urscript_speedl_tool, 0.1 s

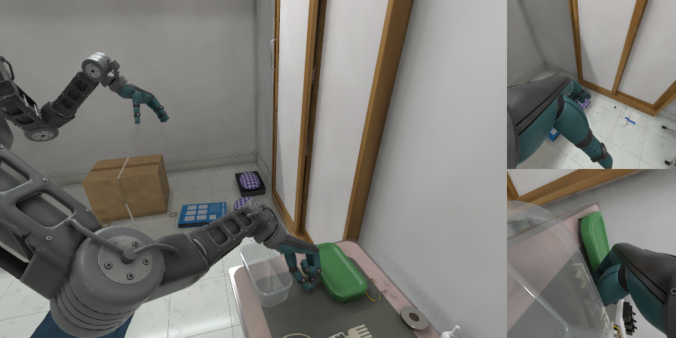R 128 556 423, 24 77 -59, 93 1 38, 0, tips 15 40 124, 17 53 126, 6 43 66, -10 41 59. L -365 264 880, 35 85 -40, -53 -17 -83, 96, tips 15 12 123, 21 -106 124, 4 -106 125, -13 -107 122. Base. Camera 572, -1 47 88, 100 2 0

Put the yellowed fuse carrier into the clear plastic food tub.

speedl(in_tool([0.000, 0.000, 0.000, 0.00, 0.00, 0.00]), a=5) # right
rq_move(255) # right
set_thumb([0.000, 0.000, 0.000]) # right
set_index([0.000, 0.000, 0.000]) # right
set_middle([0.000, 0.000, -0.014]) # right
set_ring([0.000, 0.000, 0.000]) # right
speedl(in_tool([0.000, 0.000, 0.000, 0.00, 0.00, 0.00]), a=5) # left
rq_move(0) # left
set_thumb([0.000, 0.000, 0.000]) # left
set_index([0.000, 0.000, 0.000]) # left
set_middle([0.000, 0.000, 0.000]) # left
set_ring([0.000, 0.000, 0.000]) # left
set_base([0.000, 0.000, 0.00])
